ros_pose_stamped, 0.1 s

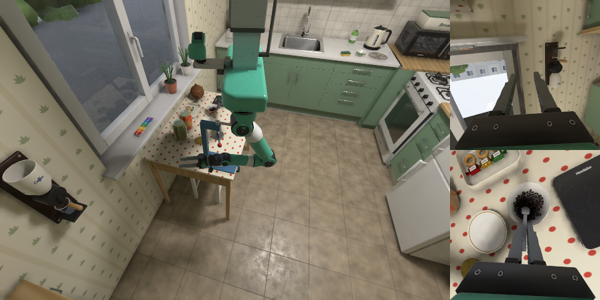R 195 -567 82, 44 -15 -89, -64 -75 -19, 8. L 318 228 285, 99 8 -10, -8 100 0, 38. Base. Camera 27 908 1174, 5 -66 -75, -100 -7 0
right_pose: {position: {x: 0.1946, y: -0.5674, z: 0.0817}, orientation: {x: -0.904, y: 0.356, z: -0.237, w: 0.011}}
right_gripper: {position: 0.0077}
left_pose: {position: {x: 0.3182, y: 0.2278, z: 0.2852}, orientation: {x: -0.031, y: 0.741, z: 0.028, w: 0.670}}
left_gripper: {position: 0.0377}
base: {forward: 0.0000, left: 0.0000, turn_left: 0.000}

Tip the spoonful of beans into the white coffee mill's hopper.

right_pose: {position: {x: 0.1995, y: -0.5734, z: 0.0751}, orientation: {x: -0.913, y: 0.284, z: -0.287, w: -0.054}}
right_gripper: {position: 0.0000}
left_pose: {position: {x: 0.3182, y: 0.2281, z: 0.2853}, orientation: {x: -0.031, y: 0.741, z: 0.028, w: 0.670}}
base: {forward: 0.0001, left: 0.0002, turn_left: 0.000}
